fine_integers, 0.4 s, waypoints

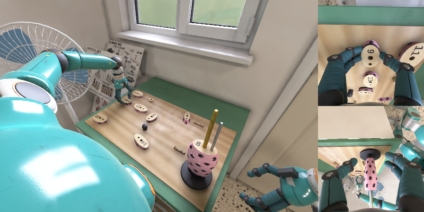R 428 -180 122, -10 55 -83, -98 -19 0, 64, tips 0 -41 145, 12 40 147, -12 40 147. L 487 555 27, 2 -14 -99, 99 10 0, 39, tips 0 28 146, 12 -27 147, -12 -29 147. Base. Camera 118 -119 564, 55 55 -63, 71 -71 -1
42785,-17991,12243,-20745,17164,6345,6422,0,-4109,14537,1151,4013,14670,-1152,4034,14669,48707,55466,2686,20322,22535,-1364,3864,0,2771,14558,1151,-2682,14676,-1152,-2924,14658,0,0,0

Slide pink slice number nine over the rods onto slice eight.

42755,-17950,12204,-20744,17163,6345,6388,0,-4110,14534,1151,4014,14669,-1152,3999,14671,48284,52306,6387,20362,22411,-1419,2421,0,1786,14280,1152,-1984,14487,-1152,-2062,14491,6,5,-3
